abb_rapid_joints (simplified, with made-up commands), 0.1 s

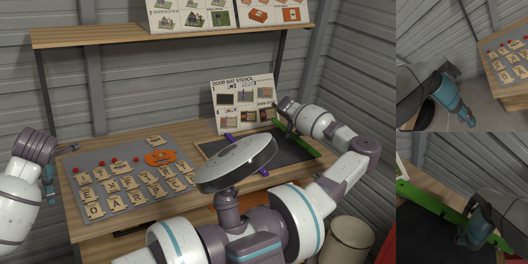R joints 147 76 -112 85 57 -95 98, 699 -766 46, 0 -3 -100, -3 -100 3, 13, tips 25 35 133, 26 81 135, 9 56 78. L joints 31 85 57 130 90 -111 46, 455 476 303, 0 1 -100, -97 -26 0, 119, tips 21 14 152, 30 -130 154, 6 -130 154. Torso joints 284. Base. Camera -449 439 1021, 75 -40 -53, -44 -90 6
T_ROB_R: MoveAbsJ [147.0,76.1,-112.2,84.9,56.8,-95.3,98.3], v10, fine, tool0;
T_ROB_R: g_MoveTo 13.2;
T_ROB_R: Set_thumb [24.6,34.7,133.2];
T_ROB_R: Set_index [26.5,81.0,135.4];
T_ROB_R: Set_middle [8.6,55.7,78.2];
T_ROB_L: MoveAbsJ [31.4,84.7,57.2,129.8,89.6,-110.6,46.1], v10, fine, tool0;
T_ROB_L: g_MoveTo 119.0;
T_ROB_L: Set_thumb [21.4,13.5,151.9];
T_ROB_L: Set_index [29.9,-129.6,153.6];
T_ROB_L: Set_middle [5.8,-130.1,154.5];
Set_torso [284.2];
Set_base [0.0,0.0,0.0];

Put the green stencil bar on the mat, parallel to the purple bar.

T_ROB_R: MoveAbsJ [146.9,76.3,-112.1,85.2,56.8,-95.3,98.5], v20, fine, tool0;
T_ROB_R: g_MoveTo 0.0;
T_ROB_R: Set_thumb [26.6,50.7,126.3];
T_ROB_R: Set_index [28.6,65.0,128.6];
T_ROB_R: Set_middle [8.6,55.7,78.1];
Set_base [0.0,0.1,0.0];
